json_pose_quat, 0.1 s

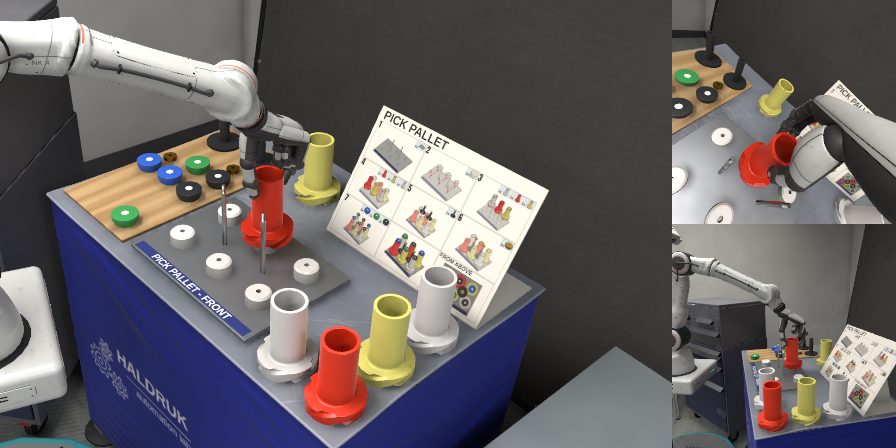R 634 131 180, -1 1 -100, 86 50 0, 57, tips 21 26 177, 34 103 178, 9 104 178, -14 61 79, -31 59 72. Base. Camera 166 -1123 1053, 36 72 -59, 91 -41 6
{"arm": {"position": [0.634, 0.131, 0.180], "rotation": [0.005, -0.499, -0.867, -0.002], "gripper": 0.057, "thumb": [0.021, 0.026, 0.177], "index": [0.034, 0.103, 0.178], "middle": [0.009, 0.104, 0.178], "ring": [-0.014, 0.061, 0.079], "little": [-0.031, 0.059, 0.072]}, "base": [0.000, 0.000, 0.000]}

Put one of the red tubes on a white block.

{"arm": {"position": [0.634, 0.131, 0.169], "rotation": [0.006, -0.499, -0.867, -0.002], "gripper": 0.042, "thumb": [0.024, 0.060, 0.169], "index": [0.032, 0.087, 0.175], "middle": [0.008, 0.088, 0.173], "little": [-0.030, 0.059, 0.072]}}
